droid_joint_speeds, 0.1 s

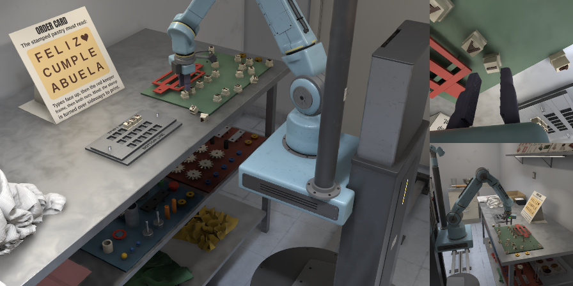R joints 13 31 16 116 -25 41 -63, 507 -5 906, -1 0 -100, -91 42 1, 27. Torso joints 503. Base. Camera -457 1304 1739, 46 -70 -55, -84 -54 -1

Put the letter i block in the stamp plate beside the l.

[-0.04, 0.11, -0.05, 0.06, -0.01, -0.20, 0.11, 0.63, 0.000, 0.000, 0.000, 0.00]
